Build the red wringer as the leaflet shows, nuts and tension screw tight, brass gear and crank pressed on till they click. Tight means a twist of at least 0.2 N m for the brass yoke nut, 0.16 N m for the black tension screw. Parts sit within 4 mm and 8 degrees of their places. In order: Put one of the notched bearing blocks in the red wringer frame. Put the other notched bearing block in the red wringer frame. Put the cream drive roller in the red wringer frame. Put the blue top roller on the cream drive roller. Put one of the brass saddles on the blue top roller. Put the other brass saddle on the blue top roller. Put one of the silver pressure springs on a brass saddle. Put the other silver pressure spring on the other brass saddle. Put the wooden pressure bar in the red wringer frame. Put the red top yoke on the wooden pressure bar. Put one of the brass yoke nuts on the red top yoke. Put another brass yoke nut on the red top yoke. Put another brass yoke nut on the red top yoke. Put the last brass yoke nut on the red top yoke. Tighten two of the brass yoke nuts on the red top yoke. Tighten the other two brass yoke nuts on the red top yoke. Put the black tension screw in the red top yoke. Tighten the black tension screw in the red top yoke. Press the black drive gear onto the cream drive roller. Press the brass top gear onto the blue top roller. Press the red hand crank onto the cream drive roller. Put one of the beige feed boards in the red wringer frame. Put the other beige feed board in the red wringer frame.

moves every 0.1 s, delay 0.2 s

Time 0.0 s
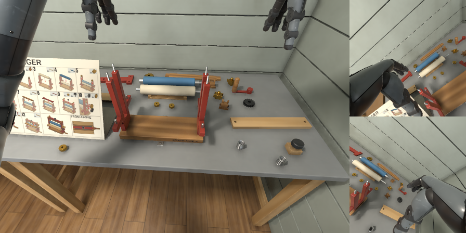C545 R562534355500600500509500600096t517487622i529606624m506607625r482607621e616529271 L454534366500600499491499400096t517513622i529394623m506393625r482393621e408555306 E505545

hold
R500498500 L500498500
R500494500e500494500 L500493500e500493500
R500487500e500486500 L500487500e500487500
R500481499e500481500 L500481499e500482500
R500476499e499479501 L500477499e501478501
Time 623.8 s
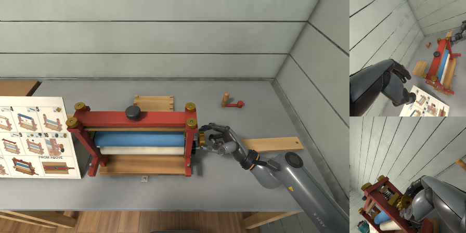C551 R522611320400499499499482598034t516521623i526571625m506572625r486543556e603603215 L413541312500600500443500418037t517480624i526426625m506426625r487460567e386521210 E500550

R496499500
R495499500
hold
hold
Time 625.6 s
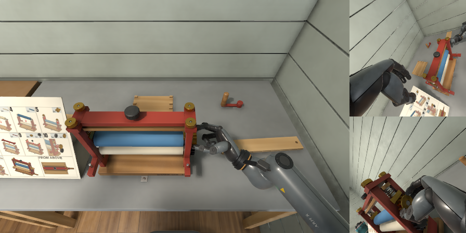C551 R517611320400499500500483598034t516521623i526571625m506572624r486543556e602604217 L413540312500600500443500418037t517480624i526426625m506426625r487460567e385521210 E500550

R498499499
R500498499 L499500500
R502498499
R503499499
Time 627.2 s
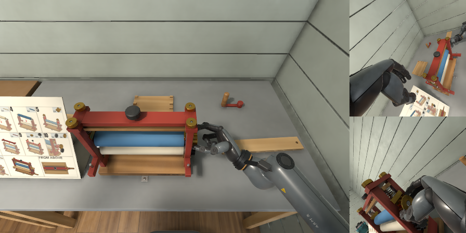C551 R518610320400499500500482598039t516519624i526573625m506575625r486543556e603604217 L413541312500600500443500418037t517480624i526426625m506426625r487460567e386521210 E500550

Rt501490500i501510500m500511500r500499505
Rt501490500i501511500m500512500r500499505
Rt501494500i501507500m500507500r500499505
Rm500501500r500499505
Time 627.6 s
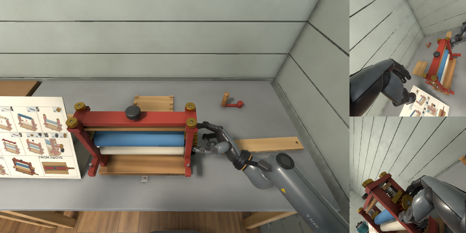C551 R517610320400499500500482598056t516511624i527582625m506585625r487542560e603604217 L413541312500600500443500418037t517480624i526426625m506426625r487460567e386521210 E500550

Rr500499505
Rr500499504
hold
hold
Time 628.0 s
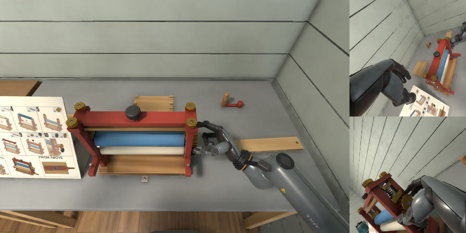C551 R518610320400499500500483598061t517508624i527585625m506586625r487540566e603604217 L413541312500600500443500418037t517480624i526426625m506426625r487460567e386521210 E500550

R508500500
R517499500
R525497500e506493494
R529495503500499499500t500503500i500498500m500497500e509491497
R525496516502498493500t500505500i500496500m500495500
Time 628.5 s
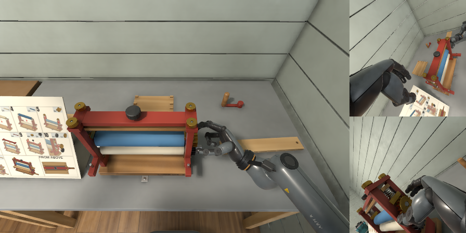C551 R521610320400499500500482598061t517508624i527585625m506586625r487540567e603604215 L413541312500600500443500418037t517480624i526426625m506426625r487460567e386521210 E500550

R517497531504496488500t500505500m500495500
R508500541505495485500t500505500i500495500m500495500
R502502544505495483500t500501500i500499500m500499500
R499503543505495483500t500508500i500496500m500495499r500500499e515484554
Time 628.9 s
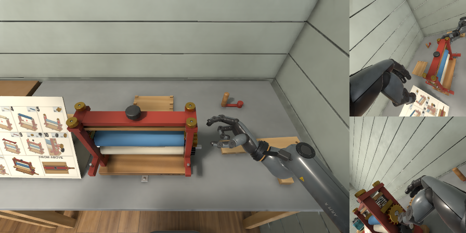C550 R532609330401512496493479598053t517512624i527581625m506581625r487540567e611599228 L413541312500600500443500418037t517480624i526426625m506426625r487460567e386521210 E500550

R498503542505496483500t500501500i500498500m500499500r500499500e510483552
R499503541505496483500t500505499i500496499m500496499r500500499e505483549
R501503540505495483500t500498500i500500499m500501500r500500501
R504504539506495482500t500499500i500501500
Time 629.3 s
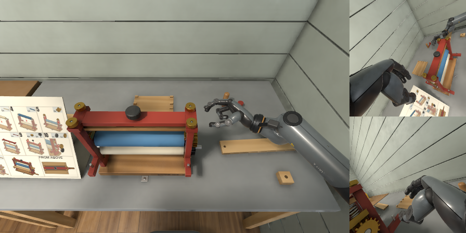C551 R532612348408537490480475595045t517517624i526578625m506578625r487540566e615593251 L413541312500600500443500418037t517480624i526426625m506426625r487460567e386521210 E500550

R507504536506496482500
R510503533505496483500
R513503530505496483500
R517504528505495483500
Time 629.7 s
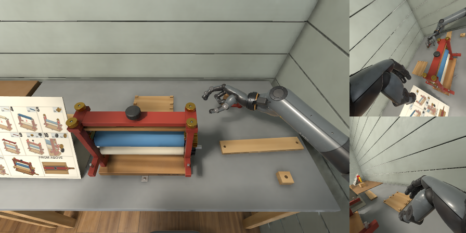C551 R534614365421561487466474590046t517516623i526578625m506578624r487540567e612587268 L413541312500600500443500418037t517480624i526426625m506426625r487460567e386521210 E500550

R521504526505495483500
R524504523506495483500
R527504521506495483500
R530504518505495483500
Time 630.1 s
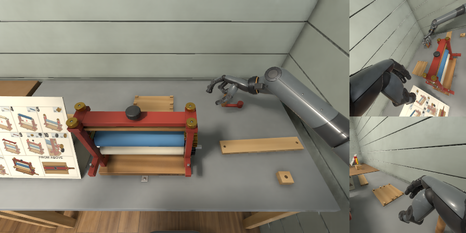C551 R543617377440579487453478585046t517516623i526578625m506578624r487540567e609582279 L413541312500600500443500418037t517480624i526426625m506426625r487460567e386521210 E500550

R532504516505496482500e498485513
R535505515505495482500e498485511
R537505514505495483500e498487510
R536505513505495484500
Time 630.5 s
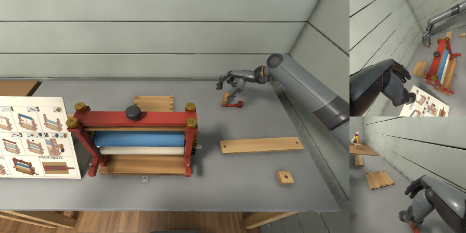C551 R555619384461591490443484580046t517516623i526578625m506578624r487540567e607577284 L413541312500600500443500418037t517480624i526426625m506426625r487460567e386521210 E500550

R535505512505495484500
R530504510505496486500
R525503509504497488500
R519502507503498491500
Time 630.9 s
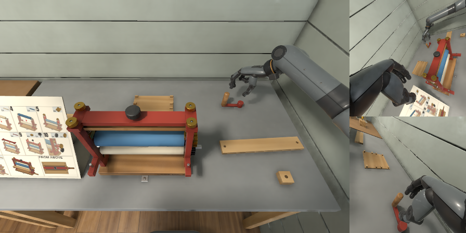C551 R574622391488599496433494574046t517516623i526578625m506578624r487540567e605572289 L413540312500600500443500418037t517480624i526426625m506426625r487460567e386521210 E500550

R513502504502498494500
R506501502
R501500501500500499500
hold
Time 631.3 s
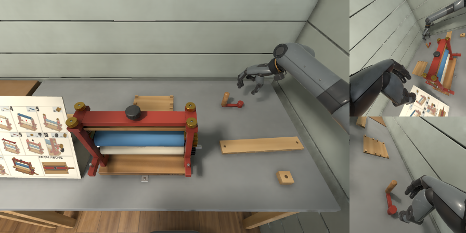C551 R582623394499600500430499571046t517516623i526578625m506578624r487540567e605571290 L413540312500600500443500418037t517480624i526426625m506426625r487460567e386521210 E500550

hold
R499507499
R498516498
R496524498
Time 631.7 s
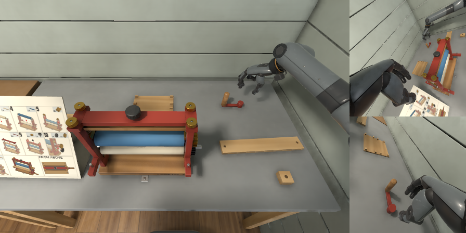C551 R582623394500600500430500572046t517516623i526578625m506578624r487540567e604571290 L413540312500600500443500418037t517480624i526426625m506426625r487460567e386521210 E500550

R496529498
R497528498
R497524498501501499500
R498521498
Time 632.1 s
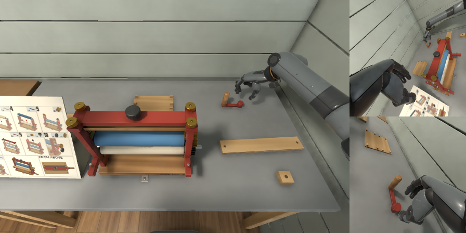C551 R581633393500600500430500572046t517516623i526578625m506578624r487540567e603575290 L413540312500600500443500418037t517480624i526426625m506426625r487460567e386521210 E500550

R499518499500500500500
R500515500
R500513500
R499508500
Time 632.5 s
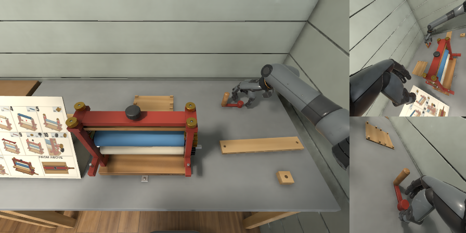C551 R580642393500600500431500572046t517516623i526578625m506578624r487540567e600578290 L413540312500600500443500418037t517480624i526426625m506426625r487460567e386521210 E500550

hold
hold
Rt500503500i500497500m500497500
Rt500505500i500495500m500495500
hold
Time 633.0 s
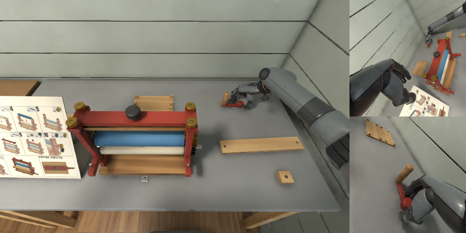C551 R580646393500600500431500572045t517516623i526578625m506578624r487540567e599580291 L413540312500600500443500418037t517480624i526426625m506426625r487460567e386521210 E500550

Rt500504500i500495500m500495500
Rt500504500i500495500m500495500
Ri500495500m500495500
Rt500504500i499495500m500495500
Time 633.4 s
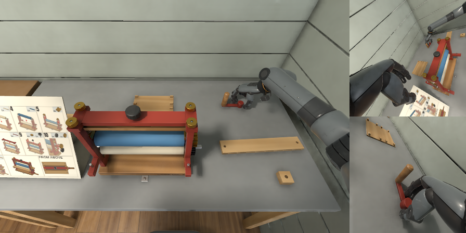C551 R580646393500600500431500572036t517521624i526573625m506572624r487540567e599580290 L413540312500600500443500418037t517480624i526426625m506426625r487460567e386521210 E500550

Rt500504500i499494500m500495500
Rt500499500i499494500m500495500
Ri499493499m500495500
Ri500498499m500495500
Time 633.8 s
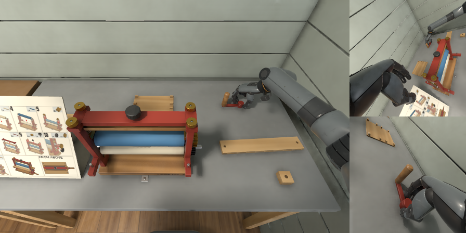C551 R580646393500600501431500572028t517523624i526570625m506566624r487540567e599580290 L413540312500600500443500418037t517480624i526426625m506426625r487460567e386521210 E500550

Rm500495500
Rm500495500
Rm500495500
Rt500509498i500496499m500497498r500500499
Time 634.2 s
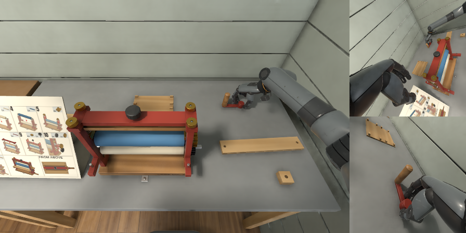C551 R580646393500600500431500572027t517521624i525568625m506560625r487540567e599580290 L413540312500600500443500418037t517480624i526426625m506426625r487460567e386521210 E500550

Rt502525494i499489497m500491495r500500497
Rt504538486i499482494m500485491
Rt505540484i498479493m500482490r500500497
Rt505539484i498479493m500480489r500500497
Rm500479489r500500497
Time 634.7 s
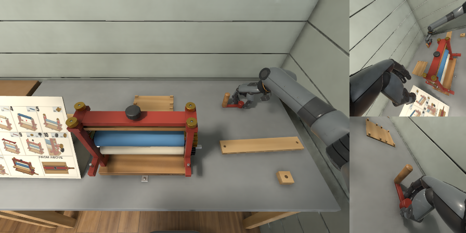C551 R580646393500600500431500572021t517526623i525566624m506560624r487540565e599580290 L413540312500600500443500418037t517480624i526426625m506426625r487460567e386521210 E500550

R500500500r500500497
R500495500r500500497e503495500
R500490500
R500486500t505534486i499485494r500501497
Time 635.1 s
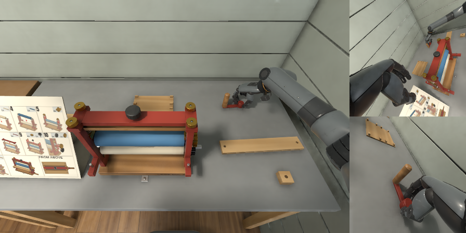C551 R580645393500600501431500572020t516526623i525565624m506560625r487540561e599580290 L413540312500600500443500418037t517480624i526426625m506426625r487460567e386521210 E500550

R500483500t504526491i499489496m500482491
R500477500t504525491i499490496r500501498
R500473500t504527490i499489496r500501498
R500473500t504531488i499486495m500480489r500501499
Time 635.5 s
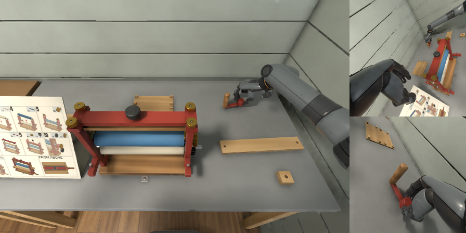C551 R580639393500600500431500572018t517527623i525563624m506560625r487541558e602576289 L413540312500600500443500418037t517480624i526426625m506426625r487460567e386521210 E500550

R500476500t504534486i499484494m500478488r500501499
R500481500t504536484m500477487r500501500
R500486500
hold
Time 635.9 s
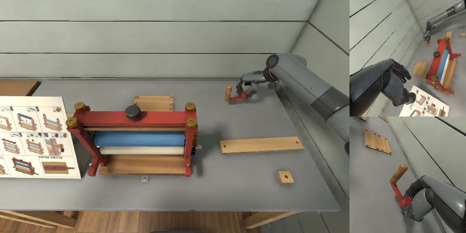C551 R580629393501600501431500572018t517528623i525563624m506560625r487542556e604573289 L413540312500600500443500418037t517480624i526426625m506426625r487460567e386521210 E500550

R500498500
hold
R500499500
R500498500
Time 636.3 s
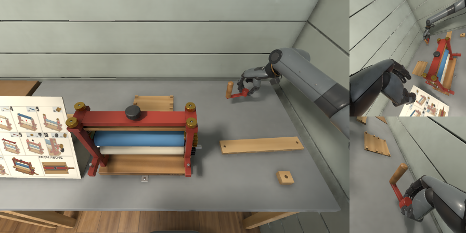C551 R580626393500600500431500572017t517528623i525563624m506560625r486543557e605572289 L413540312500600500443500418037t517480624i526426625m506426625r487460567e386521210 E500550

R500491500499501500500
R500483500497503500500
R499474500495505500500
R498470498493508500500
R495474494491510499500e503483502
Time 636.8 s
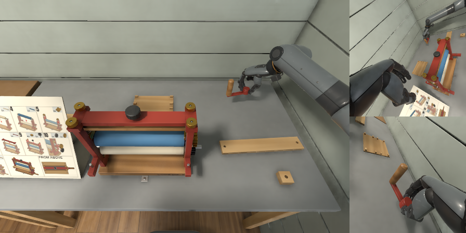C551 R580621393501600497433503574017t517528623i525563624m506560625r486543557e605569290 L413540312500600500443500418037t517480624i526426625m506426625r487460567e386521210 E500550

R492483490489512498500
R491488489488513499500
R490492488488514499500
R490495487488514499500
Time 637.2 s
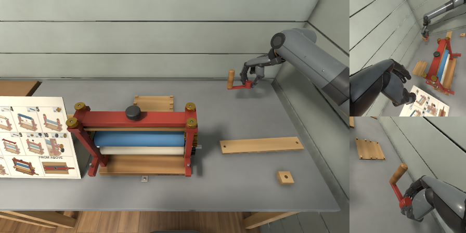C551 R577611389501598483446515583017t517528623i525563624m506560625r486543557e606564291 L413541312500600500443500418037t517480624i526426625m506426625r487460567e386521210 E500550

R490495487488513499500
R490497486487513498500
R489498486487513498500
R489498487488514499500
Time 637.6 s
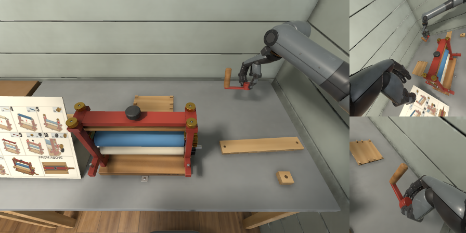C551 R573609384498594467462530588017t517528623i525563624m506560625r486543557e606562292 L413541312500600500443500418037t517480624i526426625m506426625r487460567e386521210 E500550

R490500486488514499500t505535485m500476486
R490501485487513499500
R490500486487513499500
R490500486488513499500
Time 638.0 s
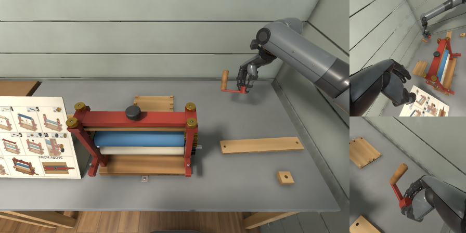C551 R568609376491585448485550585017t517528623i525563624m506560625r486543557e603562294 L413541312500600500443500418037t517480624i526426625m506426625r487460567e386521210 E500550

R490500485488513498500
R490501485488513498500
R490501485488514499500
R490501485487514499500
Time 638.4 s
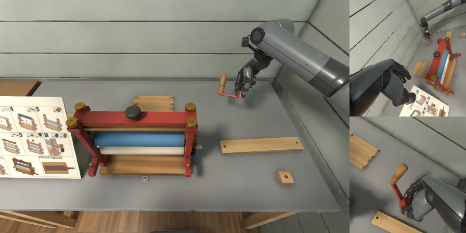C551 R563609369481574436503566575017t517528623i525563624m506560625r486543557e602562295 L413541312500600500443500418037t517480624i526426625m506426625r487460567e386521210 E500550

R490500485487513499500
R490500485488513499500
R490501484488513499500e501498500
R491501484488513498500e501499500
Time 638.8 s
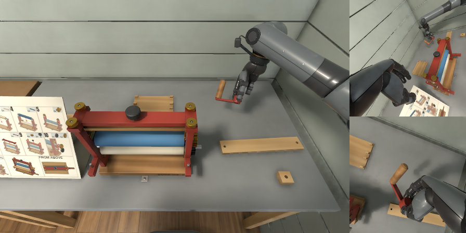C551 R558609362468562428519578559017t517528623i525563624m506560625r486543557e601563296 L413541312500600500443500418037t517480624i526426625m506426625r487460567e386521210 E500550

R491500485488514498500e502497499
R491501485488514499500e503494499
R491501485488513499500e504495497
R490501484488513499500e504492499
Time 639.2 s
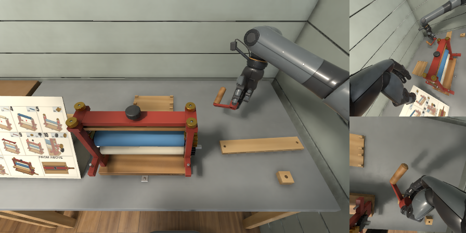C551 R554609356456551426530586541017t517528623i525563624m506560625r486543557e602562296 L413540312500600500443500418037t517480624i526426625m506426625r487460567e386521210 E500550

R491500484488513499500e505494497
R491500484488514499500e506498495
R491501483487514498500
R491501483487513498500
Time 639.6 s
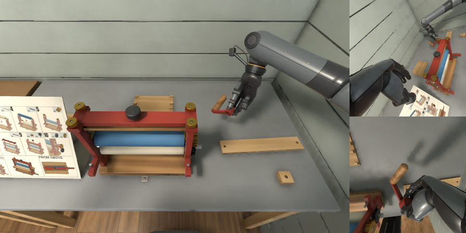C551 R550609349442538428538591517017t517528623i525563624m506560625r486543557e604559294 L413541312500600500443500418037t517480624i526426625m506426625r487460567e386521210 E500550

R490501484488513499500t503534485m500476485
R490501484488513499500
R491500483488513499500
R491500483488514499500
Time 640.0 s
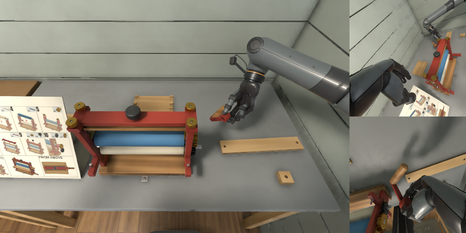C551 R544609341426525437542590487017t517528623i525563624m506560625r486543557e607560291 L413541312500600500443500418037t517480624i526426625m506426625r487460567e386521210 E500550

R491501483488514498500
R491502483488513498500
R491502483488513499500
R490502483488513499500
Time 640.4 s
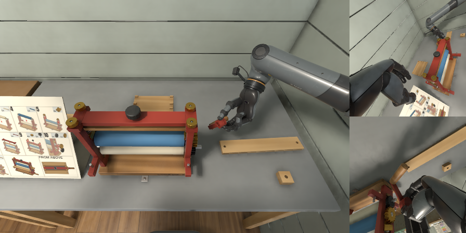C551 R540609334416518448539585465017t517528623i525563624m506560625r486543557e610560288 L413541312500600500443500418037t517480624i526426625m506426625r487460567e386521210 E500550

R491503483488513499500
R491505483488514499500
R491506484488514498500
R492508484488513498500
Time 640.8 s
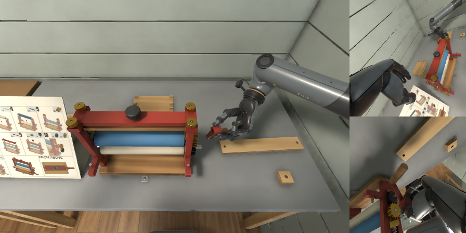C551 R535610327407511464531576443017t517528623i525563624m506560625r486543557e614561282 L413541312500600500443500418037t517480624i526426625m506426625r487460567e386521210 E500550

R492512486488512499500
R495519490490510499500
R498525494493508499500
R499523497495505499500t504534486m500475484
